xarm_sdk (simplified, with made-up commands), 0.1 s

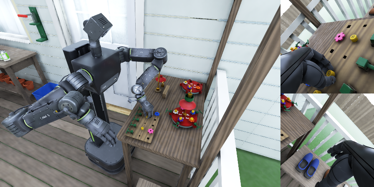R 402 -380 248, 0 0 -100, 99 17 0, 81, tips 13 -10 103, 18 89 104, 3 90 105, -11 90 102, -24 88 86. L 420 -6 28, 6 -2 -100, -98 21 -6, 11, tips 13 -27 104, 20 -50 105, 5 -51 105, -8 -34 55, -18 -33 50. Base. Camera 711 -630 774, -38 68 -62, 88 48 0
right.set_servo_cartesian([401.9, -380.3, 248.1, -179.7, -0.1, 99.9])
right.set_gripper_position(850)
right.move_thumb(12.6, -10.4, 103.3)
right.move_index(17.8, 89.1, 104.2)
right.move_middle(3.3, 89.7, 105.3)
right.move_ring(-10.5, 90.0, 102.2)
right.move_little(-23.7, 87.9, 85.7)
left.set_servo_cartesian([420.2, -5.7, 28.1, -176.5, -0.2, -102.4])
left.set_gripper_position(119)
left.move_thumb(12.7, -26.9, 104.5)
left.move_index(20.1, -50.5, 105.4)
left.move_middle(5.0, -51.1, 105.0)
left.move_ring(-8.2, -33.7, 55.4)
left.move_little(-18.2, -32.7, 49.6)
base.move(0.0, 0.0, 0.0)

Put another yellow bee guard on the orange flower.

right.move_thumb(12.5, -10.3, 103.3)
right.move_index(17.8, 89.0, 104.3)
right.move_ring(-10.6, 89.9, 102.2)
left.set_servo_cartesian([420.6, -4.7, 30.5, -176.5, -0.2, -102.4])
left.set_gripper_position(0)
left.move_thumb(12.7, -30.1, 103.4)
left.move_index(19.1, -46.5, 104.4)
left.move_middle(5.0, -50.5, 104.7)
left.move_ring(-8.2, -33.5, 53.4)
left.move_little(-17.2, -33.7, 47.6)
base.move(-0.1, 0.1, 0.0)
